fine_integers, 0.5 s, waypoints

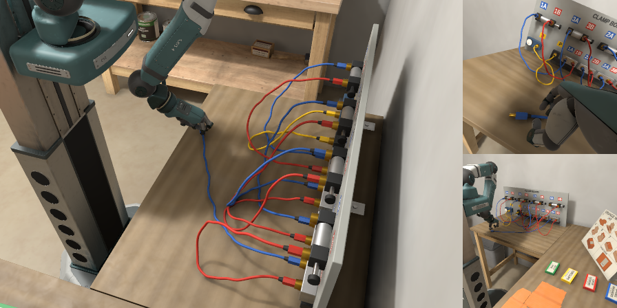R 312 126 42, 1 31 -95, 100 -3 0, 12, tips 17 28 106, 17 66 108, 7 43 74. Base. Camera 694 -741 874, -21 67 -71, 95 30 0
31240,12616,4182,-20870,-20151,-3300,1179,1716,2796,10612,1730,6615,10804,659,4334,7401,0,0,0

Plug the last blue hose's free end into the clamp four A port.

32519,13897,-589,-21069,-19057,-4229,1236,1719,2788,10613,1731,6642,10815,660,4273,7398,15,0,3
